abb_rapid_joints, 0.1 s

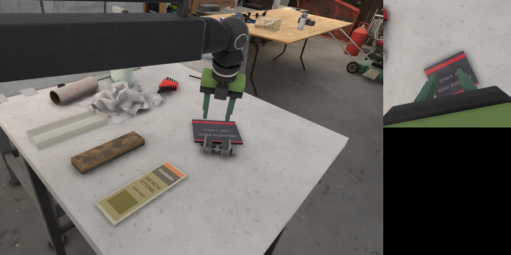R joints 60 362 12 -80 -50, 560 -774 56, 26 -5 -97, -18 -98 0, 54. Torso joints 734. Camera -84 -641 433, 83 -8 -55, -3 -99 10
MoveAbsJ [59.7,362.2,11.6,-80.2,-50.3], vmax, fine, tool0;
g_MoveTo 53.9;
Set_torso [733.7];

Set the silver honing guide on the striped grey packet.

MoveAbsJ [59.8,351.0,9.0,-78.7,-39.8], vmax, fine, tool0;
g_MoveTo 74.5;
